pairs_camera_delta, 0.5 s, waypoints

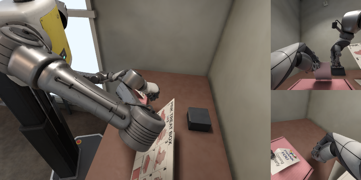R 85 37 922, -4 57 82, 98 -13 13, 0, tips 18 45 134, 25 56 135, 7 54 135, -11 55 131. L -9 -41 986, 79 61 -5, -57 76 31, 0, tips 18 -45 134, 25 -57 135, 6 -56 135, -11 -51 131. Base. Camera 1551, -1 -76 -65

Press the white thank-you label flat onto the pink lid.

R: position x=+0 y=+0 z=+0 thumb thumb_x=+0 thumb_y=+3 thumb_z=-1 index index_x=-1 index_y=-3 index_z=-1 middle middle_x=+0 middle_y=-2 middle_z=-1 ring ring_x=+0 ring_y=+0 ring_z=+0 | L: position x=-19 y=+24 z=+25 rotation rx=+0.1 ry=-0.1 rz=+0.0 thumb thumb_x=-4 thumb_y=-6 thumb_z=-2 index index_x=-1 index_y=+4 index_z=-2 middle middle_x=+0 middle_y=+2 middle_z=-1 ring ring_x=+0 ring_y=+0 ring_z=+0
